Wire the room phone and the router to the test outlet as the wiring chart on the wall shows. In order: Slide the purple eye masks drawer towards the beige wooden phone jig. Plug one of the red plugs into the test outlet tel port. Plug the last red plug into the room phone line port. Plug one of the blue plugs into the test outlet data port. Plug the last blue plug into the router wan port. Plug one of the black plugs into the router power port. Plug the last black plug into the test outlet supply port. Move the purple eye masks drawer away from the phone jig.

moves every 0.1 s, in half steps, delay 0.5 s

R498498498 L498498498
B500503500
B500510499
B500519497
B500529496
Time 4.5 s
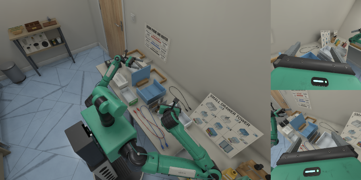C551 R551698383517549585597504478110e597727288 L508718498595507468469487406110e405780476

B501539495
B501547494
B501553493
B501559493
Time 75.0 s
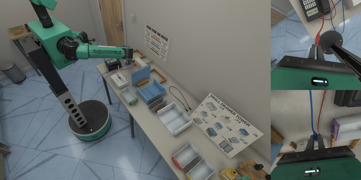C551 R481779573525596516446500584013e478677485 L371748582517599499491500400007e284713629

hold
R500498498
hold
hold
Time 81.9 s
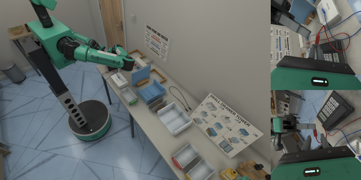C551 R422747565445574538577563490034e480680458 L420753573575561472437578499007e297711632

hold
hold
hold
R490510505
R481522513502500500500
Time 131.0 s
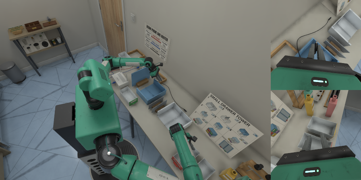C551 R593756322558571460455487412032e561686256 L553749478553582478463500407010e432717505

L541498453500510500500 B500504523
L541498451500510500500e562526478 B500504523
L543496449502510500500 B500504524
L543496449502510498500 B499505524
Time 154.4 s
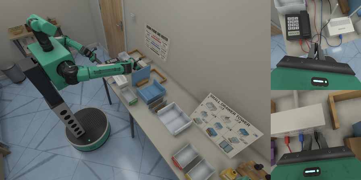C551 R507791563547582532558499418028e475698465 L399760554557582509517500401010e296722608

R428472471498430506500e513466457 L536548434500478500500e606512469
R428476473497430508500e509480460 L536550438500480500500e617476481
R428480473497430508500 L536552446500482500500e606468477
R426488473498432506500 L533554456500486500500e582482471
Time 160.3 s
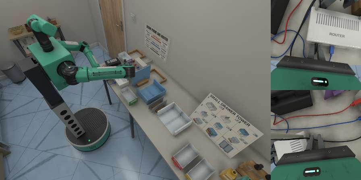C551 R463791549482587547593500536014e482690447 L429794527549583528551499414010e351729587

R498466500 L494454506
R500446500 L495428520e498460528
R504428500 L497418542500498498506e489446539
R506416498502502500500 L504422568502498496500
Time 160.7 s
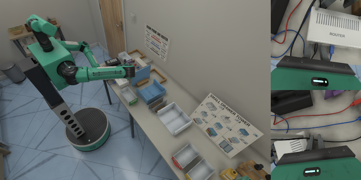C551 R463791549482587547593500536014e482690447 L428794527549583528551499414028e351729587

R507408492 L508436589502498496500
R505406486502504500500e504450466 L512450599502498496500
R505408480504506498500e502448462 L513462605504498494500
R508410472506506500500e501456450 L517470609504498494500
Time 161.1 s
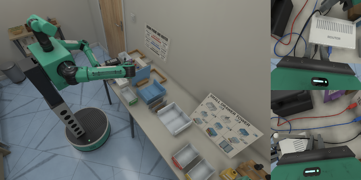C551 R463785549482587547593500536014e482686445 L428785528549583528551499414028e351724590

R508414464508508501500e500464438 L519476609504498494500
R509422454510510501500 L519480609504498494500
R508428442512512501500 L517484609504498494500e461472522
R506436434512514503500 L519486611e467474518
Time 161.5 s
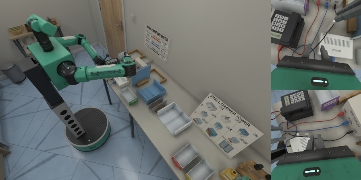C551 R465765548483586548594499534014e484675438 L430770547551581530552499415034e343713601

R507444428514516503500 L519488611504500494500e471480514
R507452424514518503500 L519492611504498494500e475488510
R507456420516516503500 L519494611504498494500e484488507
R507462418516516503500 L519496609502498494500e490490505
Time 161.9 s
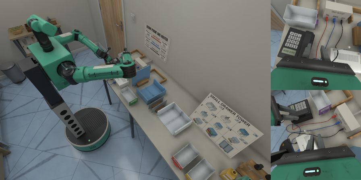C551 R468747540487583555596497528014e484666423 L435765571553578533553499415034e333706608

R505468420514516503500 L517500607502498494500e494492504
R503472426512514503500 L517504607504498494500
R502476438512510503500 L516510595
R503480450510508503500 L513520575502500496500
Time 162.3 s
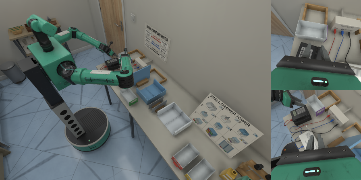C551 R470734524493576564599497515014e480664399 L440763596556575536554500416034e326701612

R502486462506506502500 L509524551
R500490476 L502524526
R497494488502502502500 L497516508
R496496496 L498506500
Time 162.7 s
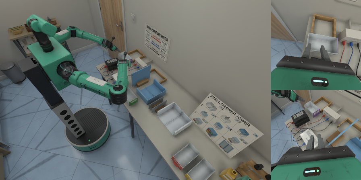C551 R472727507499568573600498503014e469671375 L445764620558572538555500417034e324699613

R498498498500500500500 L498500500
hold
hold
hold
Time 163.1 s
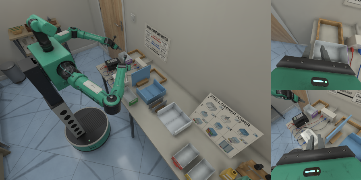C551 R473724498502565576600499498014e462676363 L447769632559571539555500417034e326701612

L500510500
L502526502
R496498500 L506546504e523522487
L508558507502498500500e529528482
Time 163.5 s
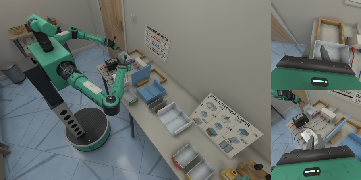C551 R473724497502564577600500498014e461676363 L447770632559571539555500417034e326702611

L506556506
L500546502
L498530500
L496518500500500500466
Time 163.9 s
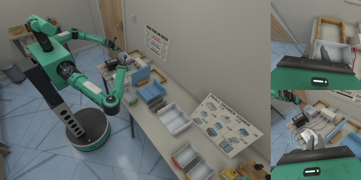C551 R473724497502564577600500498014e461676363 L448774633559571539555500417034e327704611

hold
L498500500
hold
hold
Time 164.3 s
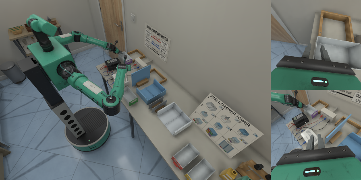C551 R473724497502564576600500498014e461676363 L450786634558571540556501417034e331710607

hold
L496496500
L496486498
L496470496
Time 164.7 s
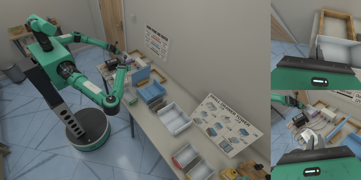C551 R473724497502564577600500498014e461676363 L450787634558571540556500417004e332711607

L497442490
L499418478e489454517
L509408454
L518414431
L528436410
L535458398e547492485
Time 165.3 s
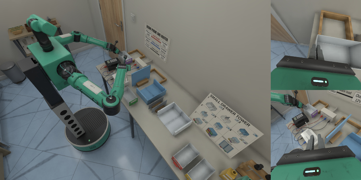C551 R473724497502564576600500498014e461676363 L449783633558571540556501417004e331710607

R498498500 L539480390e556502478
L539494388e562512470
L539510390498498498500e567522462
L539524394e567528456
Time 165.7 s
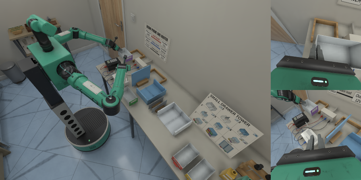C551 R473724497502564577600500498014e461676362 L452765622558571540556501417004e330701610

L534546410
L529560430
L517566457
L507556480
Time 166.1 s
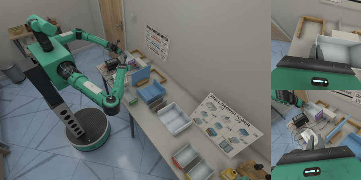C551 R473724497502564577600500498014e461676363 L461762598558571540556501417004e341701606

L502538496
L498522498
L496508500
L496502500
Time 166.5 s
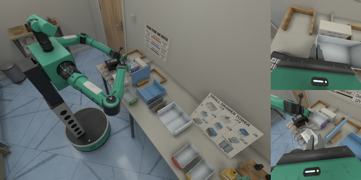C551 R473724497502564577600500498014e461676363 L469773580558571540557500418004e353709596

hold
hold
hold
L498504500
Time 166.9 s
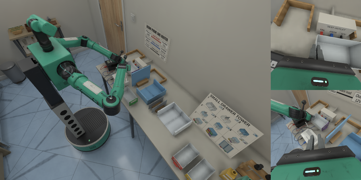C551 R473724497502564576600500498014e461676363 L470781578558571540557500418004e355715592

L498508500
L498512502e506502494
L498512502
L498512502
L498510500
L500508500
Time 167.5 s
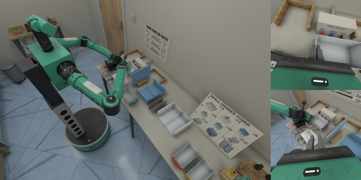C551 R473724497502564577600500498014e461676363 L470782578558571540557500418004e355716592

L500506502
hold
hold
hold
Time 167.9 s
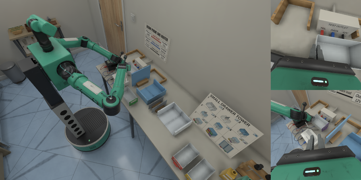C551 R473724497502564577600500498014e461676363 L470785579559570540557500418004e356717591

R496498500500500500536 L498500502502498502540
L498500502502498502540
L498500500500500500533
L496498498500500500500
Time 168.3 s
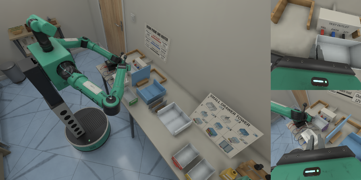C551 R473724497502564577600500498014e461676363 L470786579559570540556499417004e356717591

L496496500
hold
L498494500
L496488498
